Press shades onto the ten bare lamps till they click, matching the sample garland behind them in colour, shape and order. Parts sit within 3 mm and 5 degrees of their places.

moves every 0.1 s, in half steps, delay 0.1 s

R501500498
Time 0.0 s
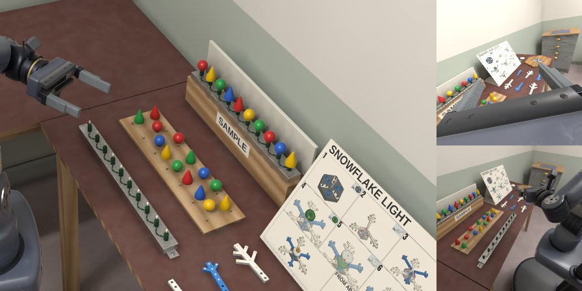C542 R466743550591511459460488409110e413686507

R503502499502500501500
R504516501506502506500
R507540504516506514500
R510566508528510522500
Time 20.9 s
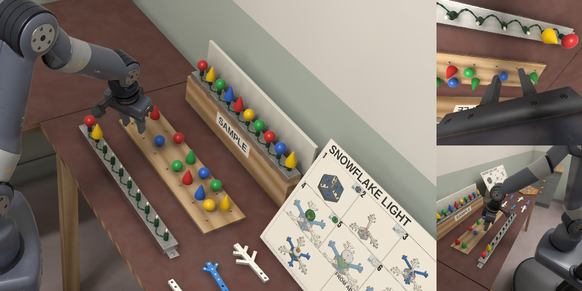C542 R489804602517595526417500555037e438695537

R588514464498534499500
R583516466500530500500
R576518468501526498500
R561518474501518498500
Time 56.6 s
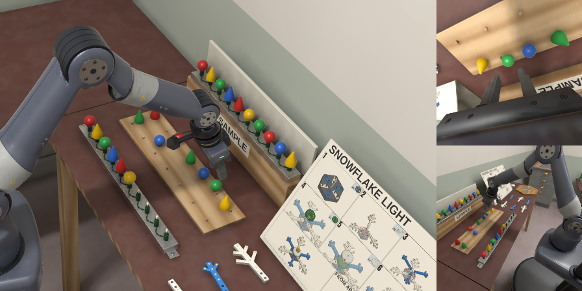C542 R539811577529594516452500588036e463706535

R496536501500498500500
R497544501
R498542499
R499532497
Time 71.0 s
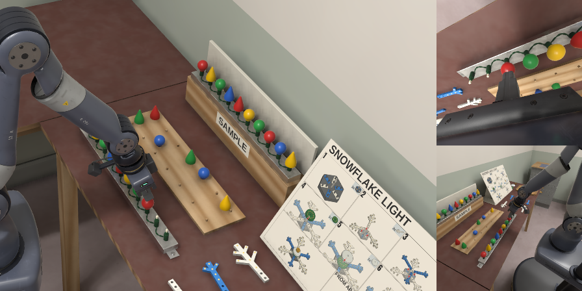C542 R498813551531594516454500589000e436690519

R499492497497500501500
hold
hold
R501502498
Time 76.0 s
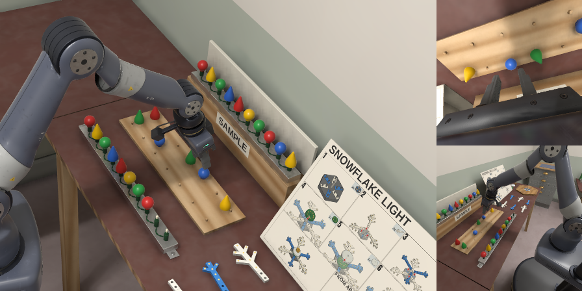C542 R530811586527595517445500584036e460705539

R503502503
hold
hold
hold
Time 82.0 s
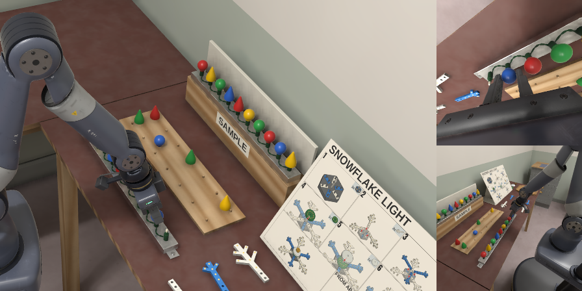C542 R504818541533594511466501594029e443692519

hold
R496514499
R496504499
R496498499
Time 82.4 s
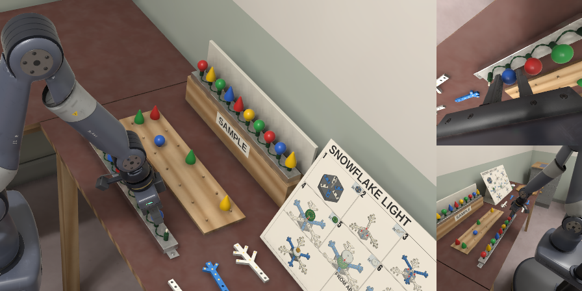C542 R504818541532594511466501594028e443692519

R498494499
hold
hold
R498494499500500500510
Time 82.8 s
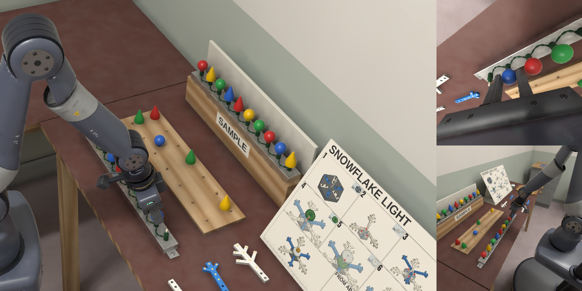C542 R504818541531595510466501594028e443692519

R498494499500500500508
hold
hold
R502498501
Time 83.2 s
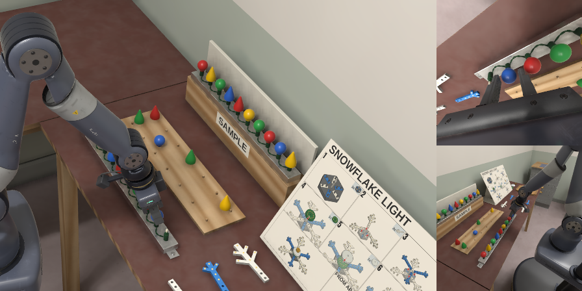C542 R504817541531595510466501594036e442692519

R513486506
R527474513
R553476526500498500500
R574486537
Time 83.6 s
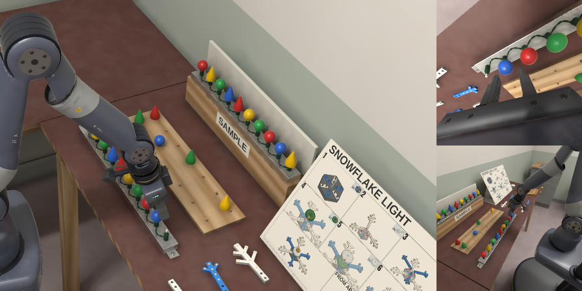C542 R510813544531595511465501594036e443692519

R583494542500498500500
R585496543503496499500
R587496542503496499500
R584500540
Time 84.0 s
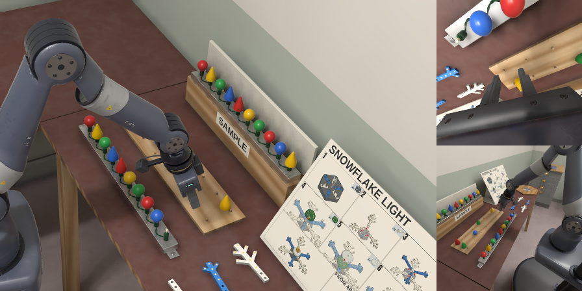C542 R529812554530595512463500593036e455698524

R578502538500498500500
R570504536
R553506526501498498500
R536508518
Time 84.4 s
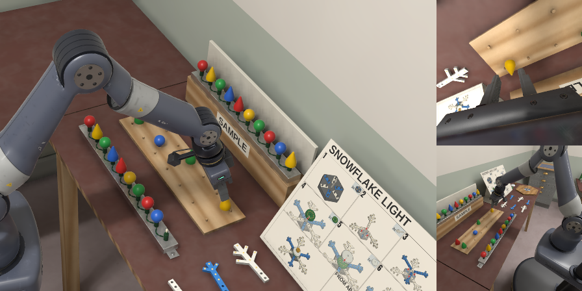C542 R544813562530595512462500593036e465706529

R516506508
R504502501
hold
hold
hold
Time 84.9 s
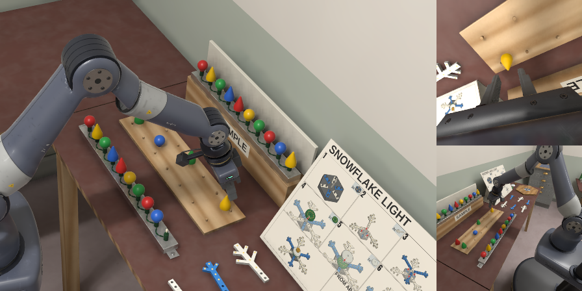C542 R546814563531594512462500592036e467707530

hold
R499496497
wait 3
R498518499
R500538500
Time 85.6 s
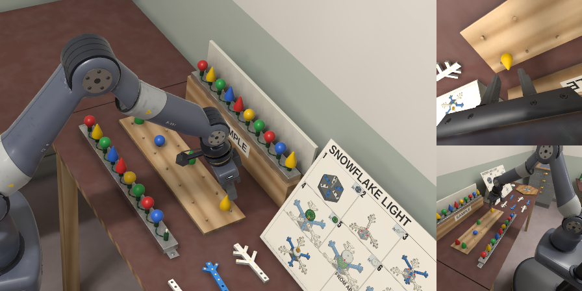C542 R546813563531594512462500592036e467707530

R500546500499498502500
R498542499
R499532497
R499522497
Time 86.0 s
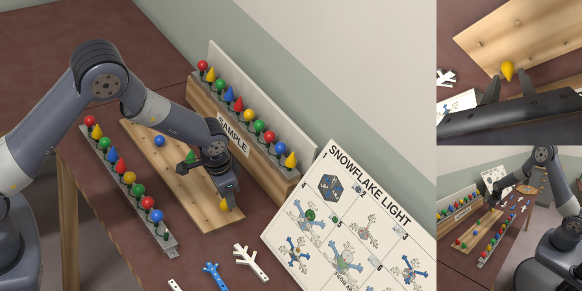C542 R546823563530595512461500592036e472712532

R499510497
hold
hold
R498498499500500500464
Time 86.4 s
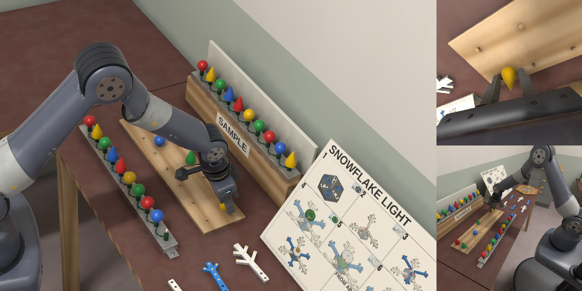C542 R547826563530595512461500592036e472713532

hold
hold
hold
R497494497
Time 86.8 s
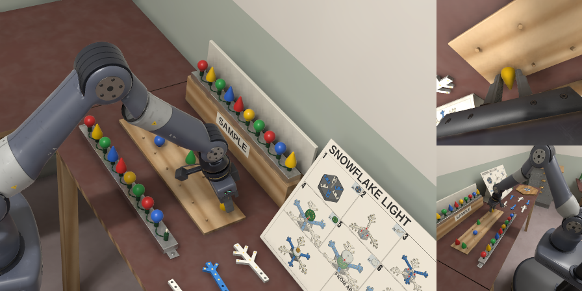C542 R546826563530595512461500592027e472713532

R491480491
R479464480500502500500
R456460462500508500500
R438466446500512500500
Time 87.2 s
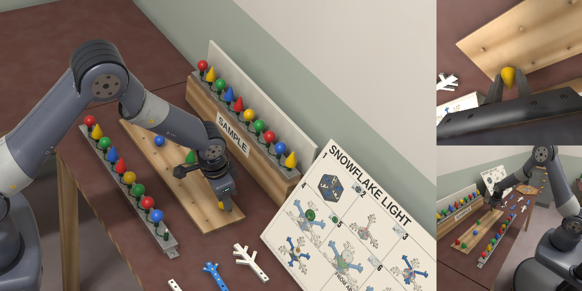C542 R543821560530595512462500593027e467707529

R430470437501514498500
R427474434500516500500
R427476434500518500500
R428478436500518500500
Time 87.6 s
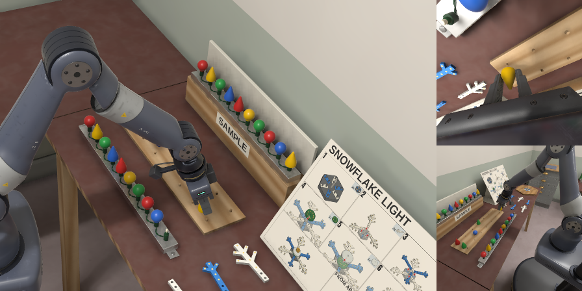C542 R528815547532594509473500596027e454697521

R432482439500516500500
R438488446499514502500
R451494456499510502500
R466500470
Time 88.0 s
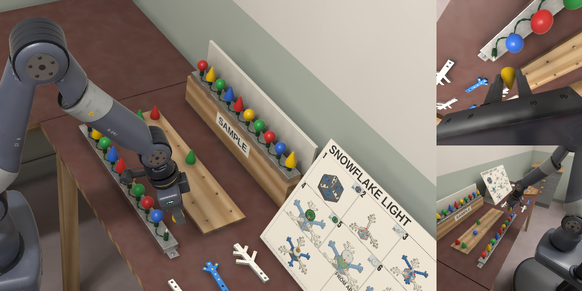C542 R515812534532594505484500599027e443692516

R482502484500502500500
hold
hold
hold
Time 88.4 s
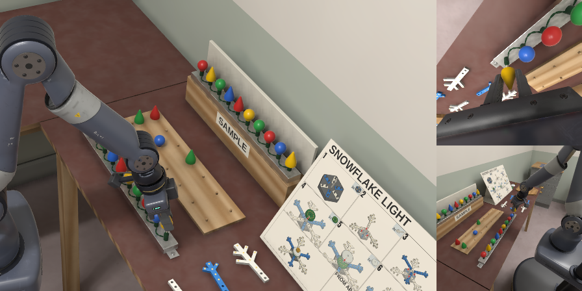C542 R511812531533594505485500599027e441691515

hold
hold
R502500501
hold
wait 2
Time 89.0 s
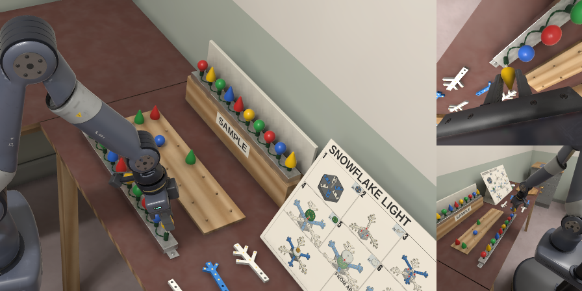C542 R512812532533594505485500599027e442691515

R499508497
R499518497498498499500
R499524497
R498522499500500500500
R498522499
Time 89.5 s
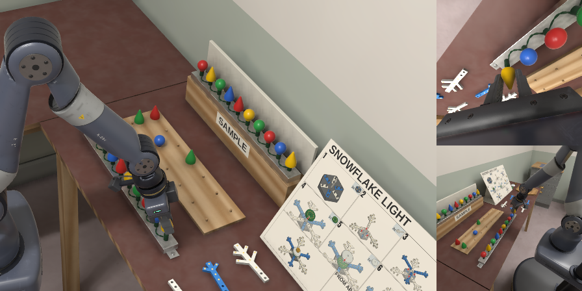C542 R512815531533594504485501599027e445692516

R499524497
R498524499
R498522499
R496526499
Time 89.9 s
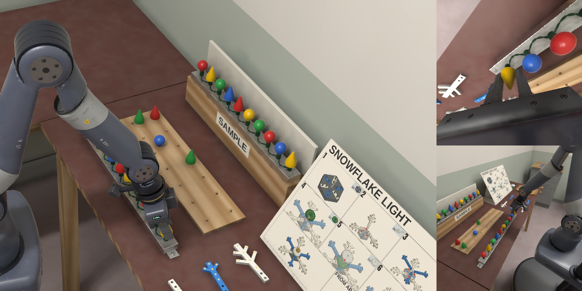C542 R512819531533594505485500599027e448694517

R496530499
hold
hold
hold
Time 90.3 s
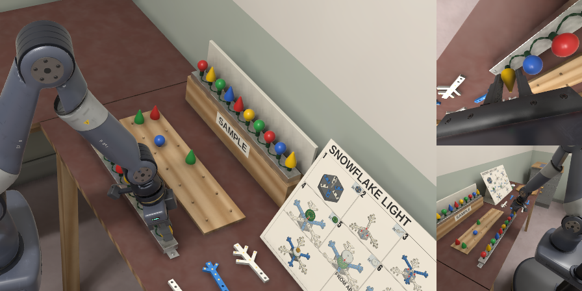C542 R512820531534594505485500599027e449694517

hold
R496512499
R498504499
R498498499
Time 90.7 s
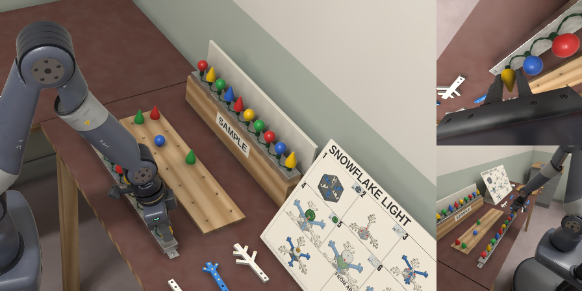C542 R512821531534594505485500599026e449694517

R498494499
hold
hold
R498494499500500500510
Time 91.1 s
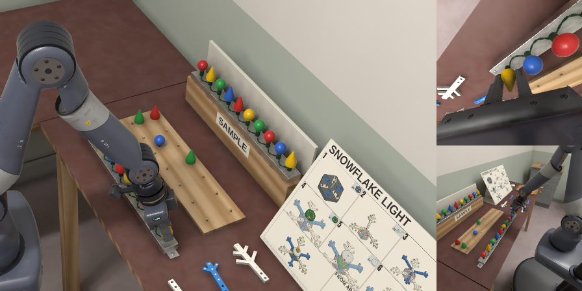C542 R512821531533594504485501599026e449694517

hold
hold
hold
R500486500
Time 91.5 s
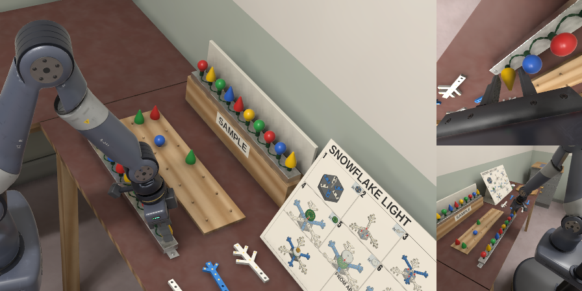C542 R512820531533594504485501599036e448694517

R500460500
R493434496
R483414488
R472408482
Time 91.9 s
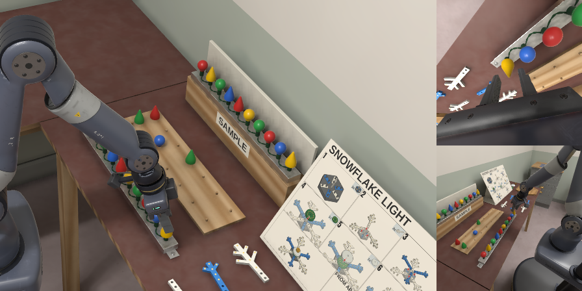C542 R510807530533594504485501599036e436689513

R463418477
R467432479
R479448487
R492468493
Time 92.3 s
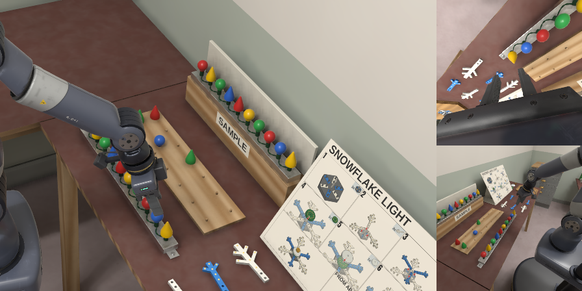C542 R503791526533594505485500599036e418686509

R499486497
hold
R500500500
hold
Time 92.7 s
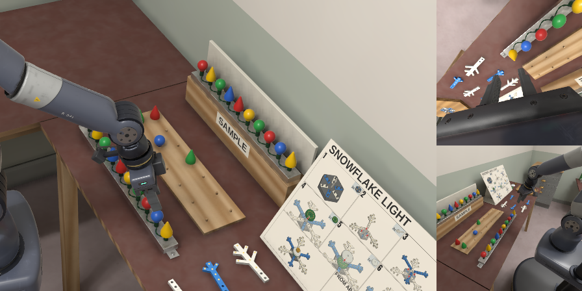C542 R503790526533594504485501599036e417686509

hold
hold
hold
hold
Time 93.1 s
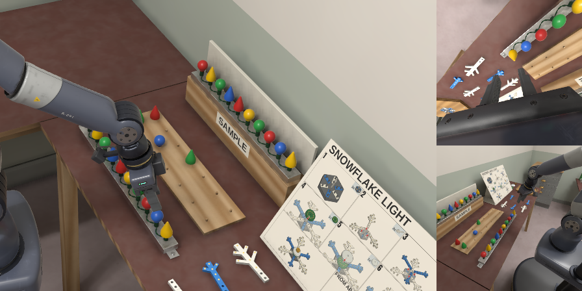C542 R503790526533594504485501599036e417686509

hold
hold
hold
hold
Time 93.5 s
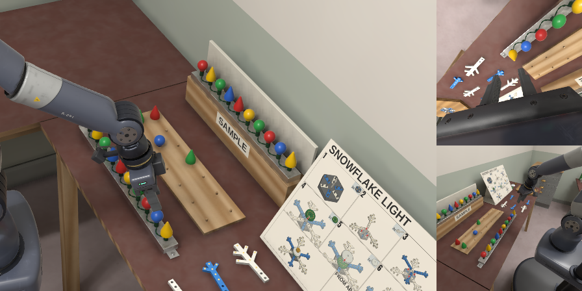C542 R503790526533594504485501599036e417686509

done
